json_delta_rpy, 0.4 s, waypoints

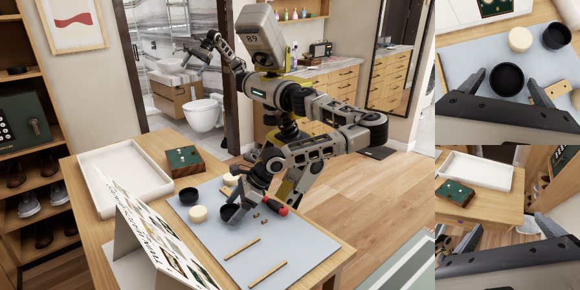R 266 -391 1155, 73 7 -68, 38 -86 33, 110. L 463 384 858, 56 -25 -79, -41 -91 0, 90. Base. Camera 751 995 1408, -36 -83 -43, -90 43 -8

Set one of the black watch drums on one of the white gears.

{"left": {"position": {"x": -0.4, "y": 0.6, "z": -0.1}, "grip": 0.47}}
